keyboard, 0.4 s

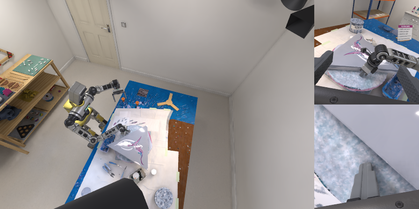R -238 1618 648, 27 96 8, -8 11 -99, 0. L -305 1271 894, 36 29 -89, -93 -1 -38, 110. Base. Camera 2489, 6 83 55, 100 -7 0

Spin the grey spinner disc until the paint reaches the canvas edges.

R> a4 r39 s238 k15 e8 l3
